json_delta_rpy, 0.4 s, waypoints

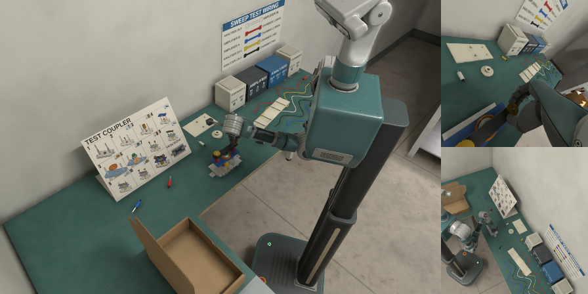R 392 -200 129, 2 0 -100, 0 -100 0, 20, tips 13 28 124, 24 62 124, 7 64 125, -10 43 56, -22 42 51. Base. Camera 167 746 1113, 20 -66 -72, -96 -29 0

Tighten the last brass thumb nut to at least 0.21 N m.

{"arm": {"position": {"x": 0.6, "y": 0.3, "z": 0.5}, "rotation": {"roll": 0.3, "pitch": 0.7, "yaw": -7.4}, "grip": 0.05, "thumb": {"thumb_x": 7.1, "thumb_y": 33.1, "thumb_z": -13.1}, "index": {"index_x": -2.9, "index_y": -12.0, "index_z": -4.1}, "middle": {"middle_x": -1.0, "middle_y": -15.9, "middle_z": -7.0}, "ring": {"ring_x": -0.1, "ring_y": 0.0, "ring_z": 0.1}, "little": {"little_x": 0.5, "little_y": 0.0, "little_z": 0.3}}}
